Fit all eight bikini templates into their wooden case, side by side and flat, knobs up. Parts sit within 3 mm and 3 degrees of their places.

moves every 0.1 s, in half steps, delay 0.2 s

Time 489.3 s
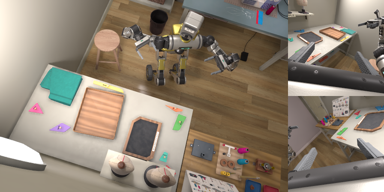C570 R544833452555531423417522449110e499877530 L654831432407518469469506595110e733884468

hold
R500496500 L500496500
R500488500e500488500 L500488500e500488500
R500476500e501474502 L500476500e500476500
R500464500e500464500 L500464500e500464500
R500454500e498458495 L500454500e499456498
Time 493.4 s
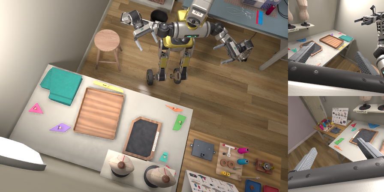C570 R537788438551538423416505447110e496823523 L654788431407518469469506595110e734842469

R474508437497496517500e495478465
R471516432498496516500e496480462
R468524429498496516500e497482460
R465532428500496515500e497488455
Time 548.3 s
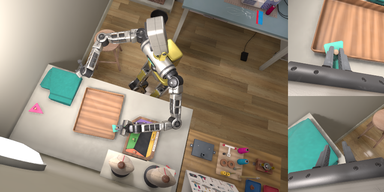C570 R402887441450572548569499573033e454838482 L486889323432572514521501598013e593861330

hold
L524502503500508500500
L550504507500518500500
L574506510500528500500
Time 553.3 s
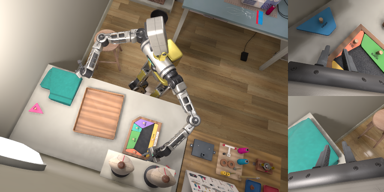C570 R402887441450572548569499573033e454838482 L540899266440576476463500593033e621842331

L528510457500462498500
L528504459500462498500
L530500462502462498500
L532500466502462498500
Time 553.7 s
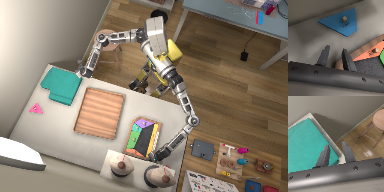C570 R402887441450572548569499573033e454838482 L546903257448577462441500581033e620843330

L532500470502462498500
L534500472502462498500
L533500474502462500500
L535500478502462500500
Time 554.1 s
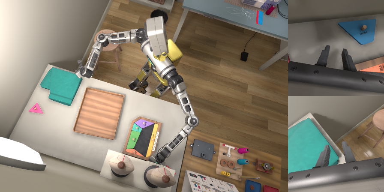C570 R402887441450572548569499573033e454838482 L552903249462578450421500561033e619843330

L535500482502462500500
L537498484502462498500
L537500488502462498500
L539500490502462500500
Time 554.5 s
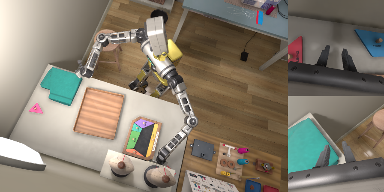C570 R402887441450572548569499573033e454838482 L561903244480579442406500533033e617844330

L540500494502462500500
L540498496502462500500
L540498500502462500500
L540500502502464500500
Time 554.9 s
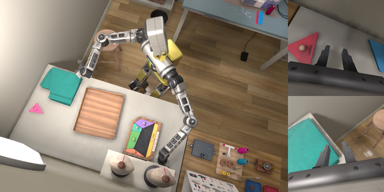C570 R402887441450572548569499573033e454838482 L569903242495580440400500508033e617844329

L542500506502464500500
L544500510502462500500
L543498512502462500500
L541496512502466500500
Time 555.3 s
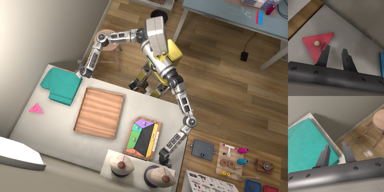C570 R402887441450572548569499573033e454838482 L577902243511581442402499480033e616845329

L533496512502474500500
L524498509502482500500
L512498505
L504500502500496500500
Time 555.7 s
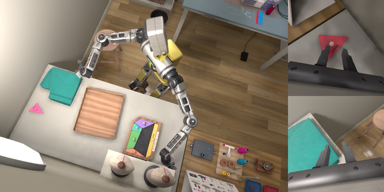C570 R402887441450572548569499573033e454838482 L587902245525582448411499455033e617844329

L500500500
hold
L500502498
L509510490500502498500
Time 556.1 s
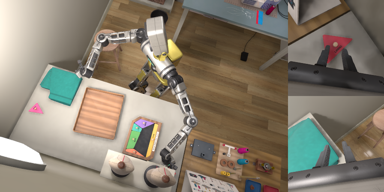C570 R402887441450572548569499573033e454838482 L588901246527582449412499452033e617844329

L515520481
L515526479
L511528483502500500500
L507520488
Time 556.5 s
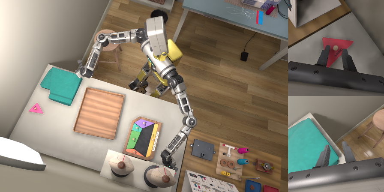C570 R402887441450572548569499573033e454838482 L590905243527582449412500453033e615846329

L502514492
hold
hold
hold
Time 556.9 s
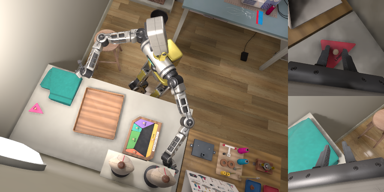C570 R402887441450572548569499573033e454838482 L591909241527582450412501453033e612848329

L502500500500500500467
hold
L500500500
hold
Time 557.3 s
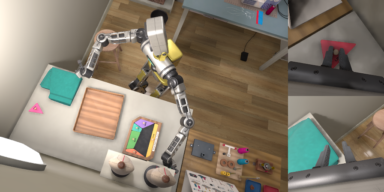C570 R402887441450572548569499573033e454838482 L591909241527582450412501453014e612849329

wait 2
L500468500
L498442498500502500500
L490452493500516500500
L481484489500530500500
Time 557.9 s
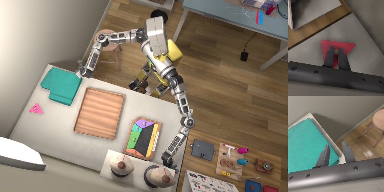C570 R402887441450572548569499573033e454838482 L591902240527582450411500454013e614846329

L477500485500536500500
L477504487500538500500
L476508491498540500500
L476508493498540500500
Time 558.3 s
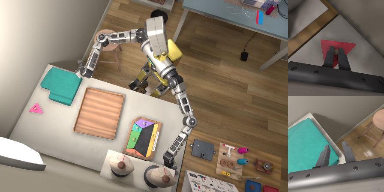C570 R402887441450572548569499573033e454838482 L587900238515582445404501474013e616844329

L476506495500538500500
L476504497500538500500
L478502499500540500500
L480500501500540500500
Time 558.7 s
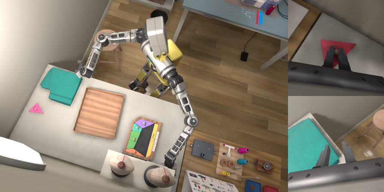C570 R402887441450572548569499573033e454838482 L581902237497582443400501507013e618843329

L480498505500538500500
L478500507500538500500
L477500509500538500500
L479502511500540500500
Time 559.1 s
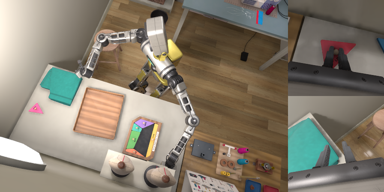C570 R402887441450572548569499573033e454838482 L577902237482582445405501532013e619841330

L481502515500540500500
L479504517500540500500
L481504519500540500500
L481504523500538500500
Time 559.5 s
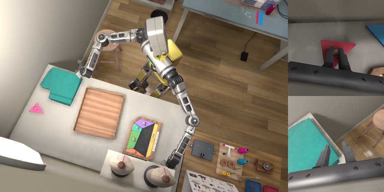C570 R402887441450572548569499573033e454838482 L572902240465582454421501561013e620842330

L483502523500538500500
L483502525500540500500
L482500529500540500500
L482498531500540500500
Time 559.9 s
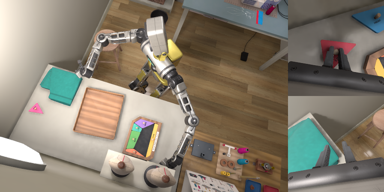C570 R402887441450572548569499573033e454838482 L568903245453582466442500581013e619844330

L482500533500538498500
L482500535500538500500
L484500537500540500500
L486498539500540500500
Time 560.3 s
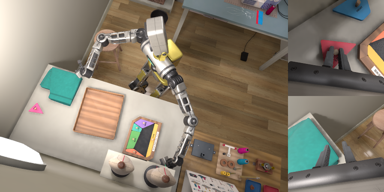C570 R402887441450572548569499573033e454838482 L564903253446582481468501595013e618846330

L486492543500538500500
L486484545500538500500
L485476547500538500500
L485470549500540500500
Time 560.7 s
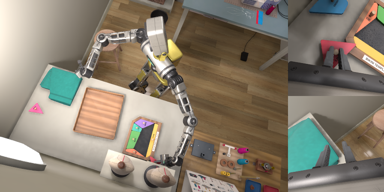C570 R402887441450572548569499573033e454838482 L561901262443582497497501600013e618845330

L487468553502540500500
L487466553502538500500
L487474555500538500500
L489486559500540500500
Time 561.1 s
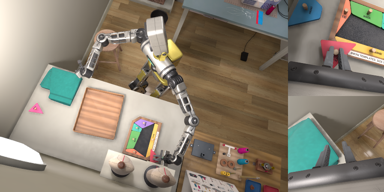C570 R402887441450572548569499573033e454838482 L558895272444582512523501597013e619843330

L489494561500538500500
L489498563500538500500e506500502
L490500566502538500500
L490500568502538500500
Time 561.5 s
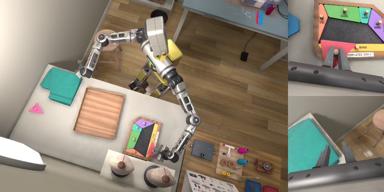C570 R402887441450572548569499573033e454838482 L556892285450582527550501587013e621840330

L490500570500540500500
L490500574500540500500
L490500576500538500500
L492500578500538500500
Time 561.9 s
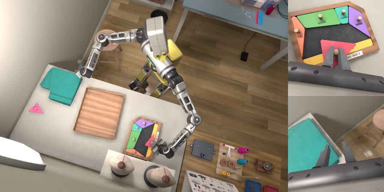C570 R402887441450572548569499573033e454838482 L553892300460582541573501568013e622840331

L494502578500538500500
L494508576502536500500
L495526564502530500500
L494538546500522500500
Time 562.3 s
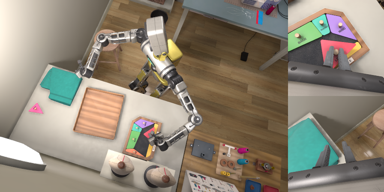C570 R402887441450572548569499573033e454838482 L552893316474582550589501545013e624838331

L497528524
L500510508500502500500
hold
hold
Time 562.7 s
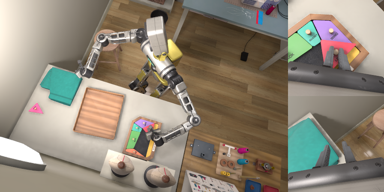C570 R402887441450572548569499573033e454838482 L551899325481582554595501532013e623842332

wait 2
L500514500
L500528500
L500522500
hold
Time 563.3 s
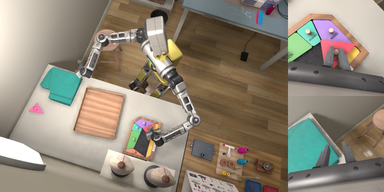C570 R402887441450572548569499573033e454838482 L551900325481582554595501533013e622842332

L500500500
hold
hold
L500500498500502498500
L500502498
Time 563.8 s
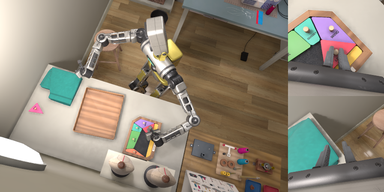C570 R402887441450572548569499573033e454838482 L551903325481582554595501533013e622844332

L500508498
L500512500
L502512502
L504508504
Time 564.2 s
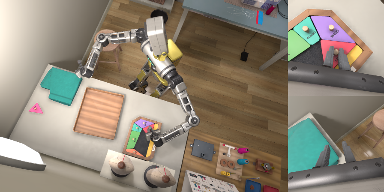C570 R402887441450572548569499573033e454838482 L551904325482582554595500532013e621846332

L502504502
L500504500500500500520
hold
hold
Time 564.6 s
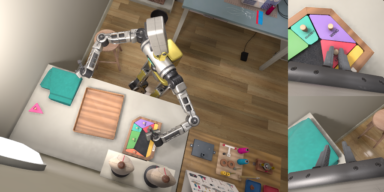C570 R402887441450572548569499573033e454838482 L551905325482582554595500532013e622846332

hold
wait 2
L500470498502498500500
L498442494502494500500
L491446475500480500500
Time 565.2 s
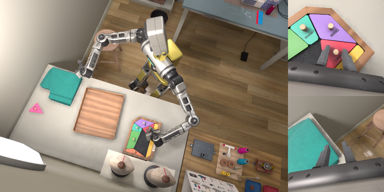C570 R402887441450572548569499573033e454838482 L551903325482582554595500532033e622845332

L482466459502468500500
L479484451504462502500
L479494451504462502500
L481500451502462502500
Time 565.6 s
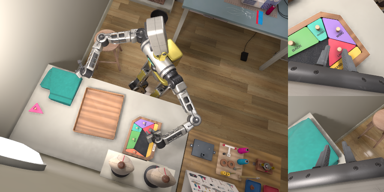C570 R402887441450572548569499573033e454838482 L548895317470581551586500551033e622841331

L481500451502462502500
L481500451502460502500
L479500451502460502500
L481500451500462502500
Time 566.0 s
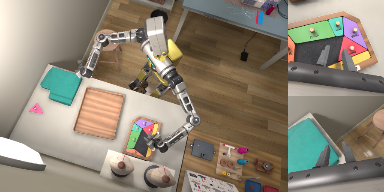C570 R402887441450572548569499573033e454838482 L544895307456580541568499574033e622842331

L481500451500462502500
L481500451500462504500
L479500451502462504500
L481500449502460502500
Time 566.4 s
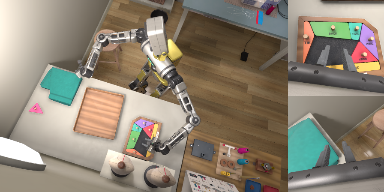C570 R402887441450572548569499573033e454838482 L539895296444578527544500590033e621843331

L481500449500460502500
L481500451498462502500
L481500451500462504500
L481504449500462504500
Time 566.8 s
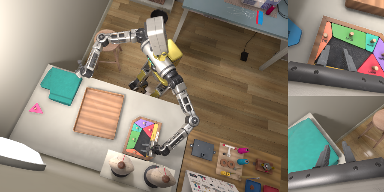C570 R402887441450572548569499573033e454838482 L536895286438577512519500598033e620845331

L481508451500462502500
L479518451500460502500
L481528449498460504500
L481530451498462504500
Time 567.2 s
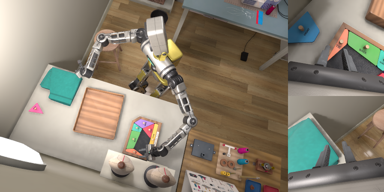C570 R402887441450572548569499573033e454838482 L531897274435576491486500599033e616848330

L483524451498462502500
L481512451498462502500
L481502449498460504500
L483498451498460504500
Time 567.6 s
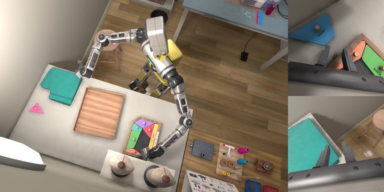C570 R402887441450572548569499573033e454838482 L527902265438574474462500592033e612852330

L483494451500462502500
L483488451500462502500
L482486455498464502500
L488498465498472500500
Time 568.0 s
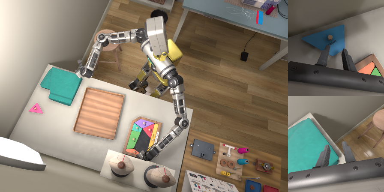C570 R402887441450572548569499573033e454838482 L523900252448573455434499575033e601855329

L493510480498482500500
L496510492
L500504498
hold
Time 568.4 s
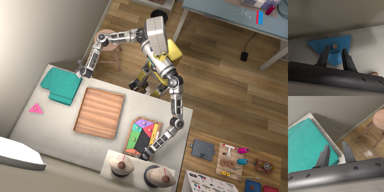C570 R402887441450572548569499573033e454838482 L521901247455572447424500565033e595856328

hold
L494514492500498500500
L491528485
L487530483
L487524483
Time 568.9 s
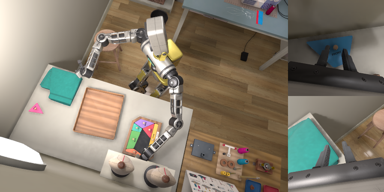C570 R403887441450572548569499573033e454838482 L520903246455572447424500564033e594857328

L489518485
L492512492
L496504496
hold
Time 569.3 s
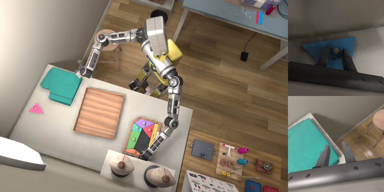C570 R402887441450572548569499573033e454838482 L517908243455572447423500564033e585858329

hold
L500500500500500500467
hold
hold
hold
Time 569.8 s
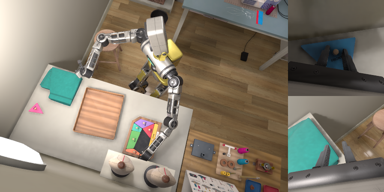C570 R402887441450572548569499573033e454838482 L517908242455572447424500564026e585858329

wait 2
L493484514500508500500
L484466531500516500500
L477456549500526500500
L472458565502534500500
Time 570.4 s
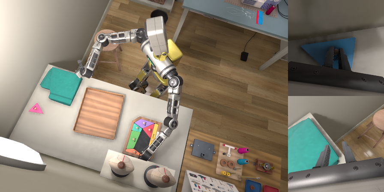C570 R402887441450572548569499573033e454838482 L516906244453572448426500567013e588858329

L472472569502536500500
L476490569500538500500
L480500565500538500500
L485498561500538502500
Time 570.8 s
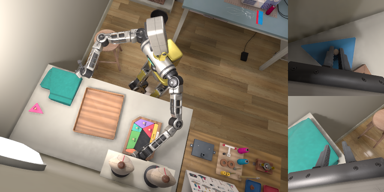C570 R402887441450572548569499573033e454838482 L511899258443572462444500583013e596857328

L491490560500538502500
L497484558500538500500
L501476556500536500500
L505470552500536500500
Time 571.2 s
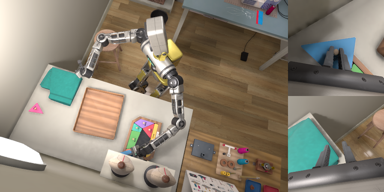C570 R402887441450572548569499573033e454838482 L508898270434572477467500594013e600856329

L509476551502538500500
L513486549502538500500
L520494545500538500500
L526500543500538500500
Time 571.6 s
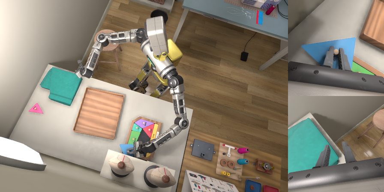C570 R402887441450572548569499573033e454838482 L509893283430572499498500600013e605854329

L530502542500536500500e512506505
L532500538500536500500e510502503
L538500536500538500500
L544500534500538500500
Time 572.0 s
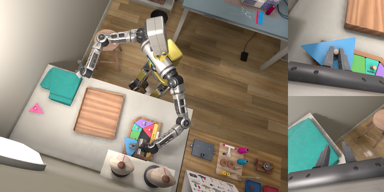C570 R402887441450572548569499573033e454838482 L514892291432572515522500598013e607854329

L548500531500536500500
L553500529500536500500
L557504527500536500500
L557512525500536500500
